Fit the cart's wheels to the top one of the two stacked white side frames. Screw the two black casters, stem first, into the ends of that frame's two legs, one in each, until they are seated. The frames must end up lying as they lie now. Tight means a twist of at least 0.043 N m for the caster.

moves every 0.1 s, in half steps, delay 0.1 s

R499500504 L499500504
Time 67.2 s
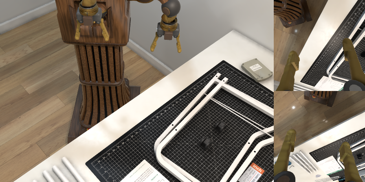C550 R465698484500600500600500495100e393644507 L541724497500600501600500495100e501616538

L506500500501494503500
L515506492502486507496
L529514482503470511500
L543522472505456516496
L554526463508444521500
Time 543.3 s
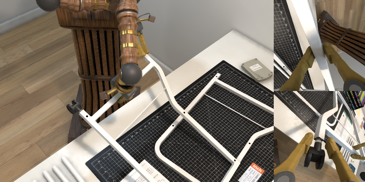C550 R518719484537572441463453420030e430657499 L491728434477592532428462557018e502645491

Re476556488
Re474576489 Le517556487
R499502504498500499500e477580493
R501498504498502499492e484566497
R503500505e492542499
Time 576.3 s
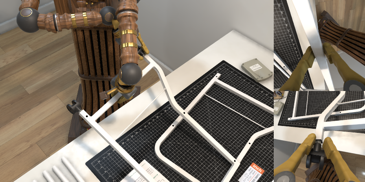C550 R518719483565572476431542441015e408678494 L491727434477592531427462558018e502645491

hold
R499500508505502497500
R499502508525514481494
R498502508548526463504
R498504508565534449500
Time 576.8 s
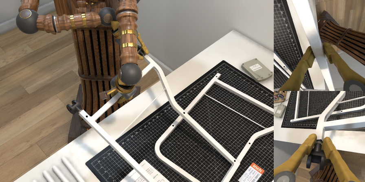C550 R518719483568570478431551448014e407680494 L491728434477592532428462558018e502645491

R498504508571536443500
R499506510571536443500e455616548
R500506513571536443500
R502506513571538443500
R501506515573536442500
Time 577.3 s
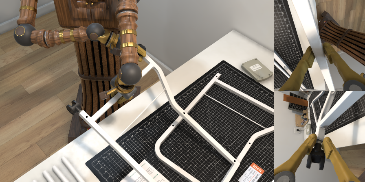C550 R517720482589544487456590504014e396704503 L491727434477592531427462558018e502645491

R503506516573536442500
R503506516572536441500
R504506514573538444500
R504504514573536444500
R504504514573536444500
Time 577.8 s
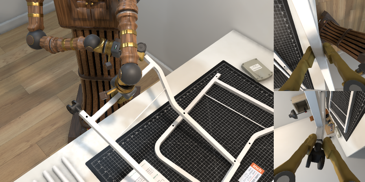C550 R517721483596512475506580559015e396730526 L491727434477592531428462558018e502645491

R503502511568534446511
R503502511546524462500
R502500507523514480500
hold
R501498504497498503500
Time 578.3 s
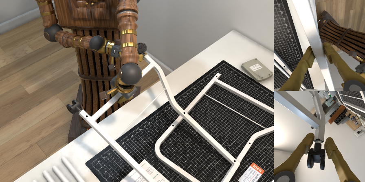C550 R517722484591496458539547579026e408742553 L491728434477592532428462558018e502645491

R500496506469484526500
R501494504440468548500
R499492502418456564500
R497494501412452570500e429368296
R499494504411452572500
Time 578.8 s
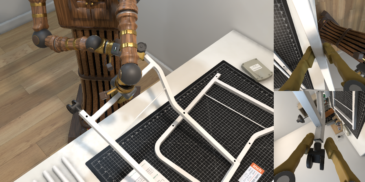C550 R517721483596510475508579561026e400735535 L491728434477592532427462557018e502645491

R500494506411452572500
R501494504409452574500
R501494504409452574500
R502494507411452574500
R503494509411452572500
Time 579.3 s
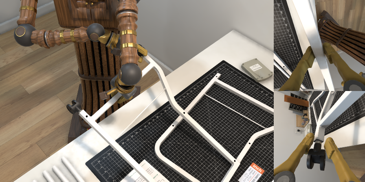C550 R517720483585550487448585491026e396704503 L491728434477592532427462557018e502645491

R503494509411452572500
R504494508417456568500
R502494507442470549500
R501496504
hold
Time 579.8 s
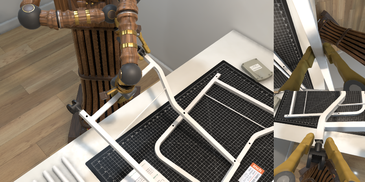C550 R518719483561574472431531434026e410674494 L491728434477592532428462557018e502645491

hold
hold
R500500506507510485495e476542503 L503498518
R500502506513518473483
R498502506513516473500
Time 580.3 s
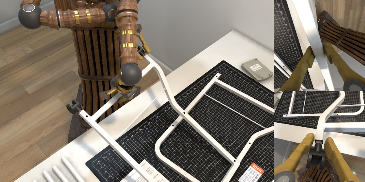C550 R518719483562573471431534437020e411674494 L491728434477592532427462557018e502645491

hold
R502500507
R504500508503502497500
R502500507517510487500
R500502506534518473500
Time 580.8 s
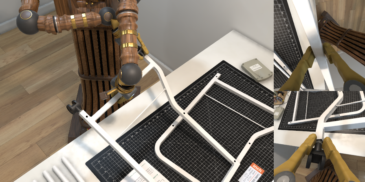C550 R518719483568568471431544443015e407681495 L491728434477592531427462557018e502645491

R498502506546524462500
R498504506551526460500
R499504508551526458500
R501504509551526458500
R501504509551526460500
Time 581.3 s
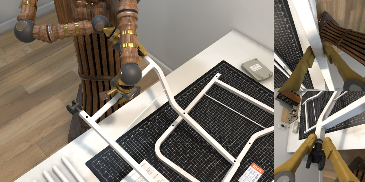C550 R517720482581555479441577477015e399695499 L491727434477592531427462558018e502645491

R501502509548526461510
R501502509534518473508
hold
hold
hold
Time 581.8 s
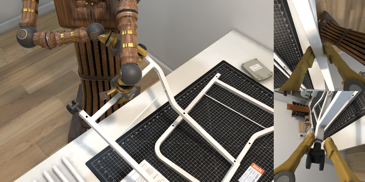C550 R517720482588543480458590507023e396709506 L491727434477592532428462558018e502645491

hold
R501496504474498515500
R501492504450494532497
R503490505435484544497
R504492506439476545500
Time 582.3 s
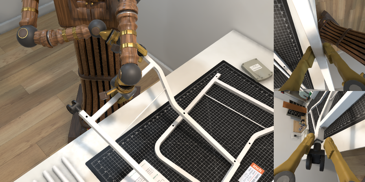C550 R517720482584548473448585490021e397707505 L491727434477592532428462558018e502645491

R503494505460480533490
hold
hold
R500500506499500502500
Re496482492
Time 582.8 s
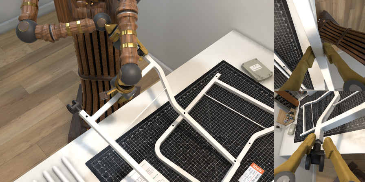C550 R518719482577556470437569465018e401696499 L491728434477592532428462557018e502645491

Re496464486
R500500506502502501500e497456484
R500500506519512487500e489490496 L502500520
R499502508538522472500
R498504508553528460500
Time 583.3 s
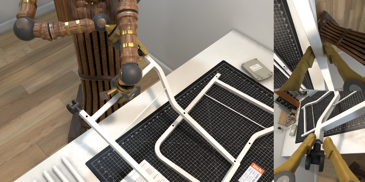C550 R518719482579554470439574471018e400691497 L491727434477592532428462558018e502645491

R498504508558530456500
R499506510561532455500
R499506510561532455500
R499506510561532455500
R501506511561532455500
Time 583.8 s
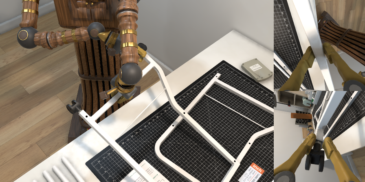C550 R517720482589536471468593519018e395712508 L491727434477592531428462558018e502645491

R499508510562532453500
R499508510563532453500
R501508511565530456491
R503506511563528455500e549562602
R505504512561528455500
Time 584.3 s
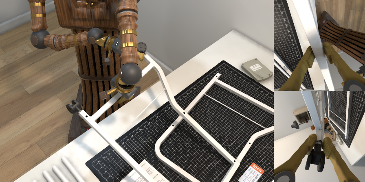C550 R516721482591518462510578561014e399733530 L491727434477592531428462558018e502645491

R505504512558528456509
R503502511542520467500
hold
hold
hold
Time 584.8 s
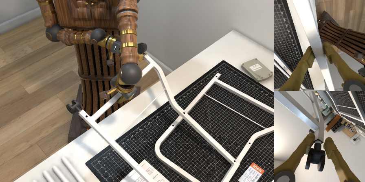C550 R517722483588509453537549579023e410742552 L491727434477592531428462557018e502645491

R501500504500502500500
L505502523
hold
hold
L502500520504498499500
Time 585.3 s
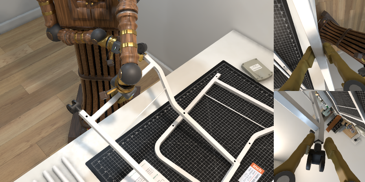C550 R517722483587509452538549578023e411742554 L491728434477592532428462558018e502645491

hold
hold
hold
hold
hold
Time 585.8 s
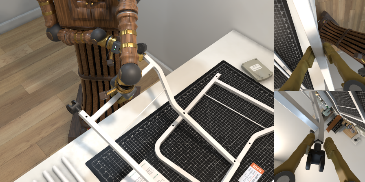C550 R517722483587509452538549578023e411742554 L491727434477592532427462557018e502645491

R501496504471484524500
R501494503442468549500 L505502523
R499492497422456565500
R497492495417454568500
R499490497415454569500
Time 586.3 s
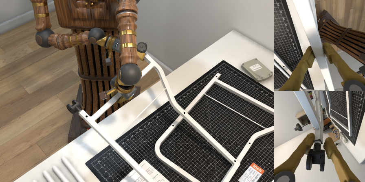C550 R517721483591520463507579561023e403736536 L491728435478592533428462558018e502645491

R500490500415454569500
R501490503415454569500 L501498515
R501492503416454570500
R504492506416454570500
R506492508416456570500
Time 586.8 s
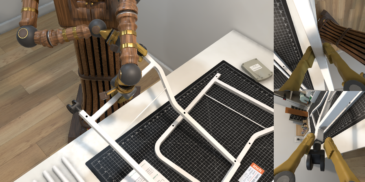C550 R517719482584547472450586494023e397707505 L491728435477592533427462557018e502645491

R506494508416456570500
R505496510422458565500
R504496508445470545500
hold
hold
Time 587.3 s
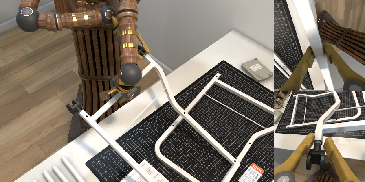C550 R518718482567563462430538439023e407678494 L491728434477592532428462557018e502645491

hold
hold
R501500509502500501497
R501502509503500499487
hold
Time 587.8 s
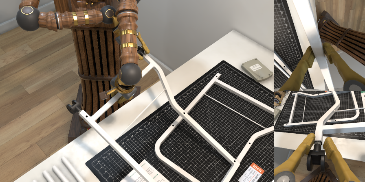C550 R518718482567564462430536438019e408676494 L491728434477592532428462558018e502645491

hold
R503500511502500501500
R501500509505502497500
R500502506523512482500
R496504505543522465500
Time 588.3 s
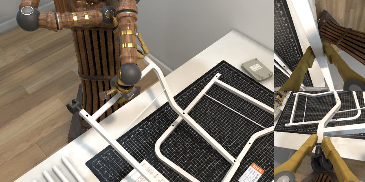C550 R518718483568564463431539439010e408676494 L491728434478592532428462558018e502645491

R496506505559530454503
R496506507563532449500
R498506508565534448495
R498506508563534447500
R499506510565534448500
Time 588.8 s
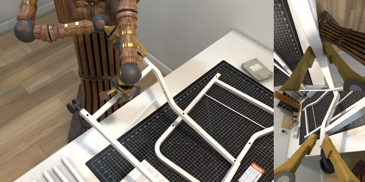C550 R517719481581552472442579481010e399695499 L491728434478592531427463558018e502645491

R501506515565532448500
R503506518566532446500
R506506521566532446500
R501506511563536447500
R499506508563536447500
